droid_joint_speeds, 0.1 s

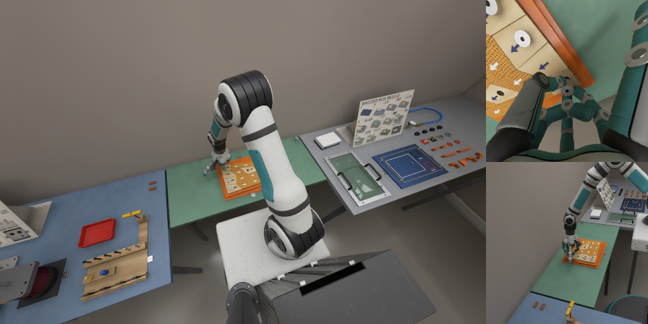R joints -15 40 111 -1 29 15, 537 124 60, 1 0 -100, 100 0 1, 17, tips 0 -15 147, 112 -37 129, 9 14 147, -10 14 147, 20 7 93. Torso joints 753. Base. Camera 10 166 867, 53 -17 -83, -30 -95 0

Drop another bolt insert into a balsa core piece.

[-0.02, 0.03, -0.04, -0.09, 0.09, 0.08, 0.99, 0.000, 0.000, 0.000, 0.000, 0.000, 0.000, 0.000, 0.000, 0.000, 0.000, 0.000, 0.000, 0.000, 0.000, 0.000, 0.000, 0.000, 0.000, 0.00]
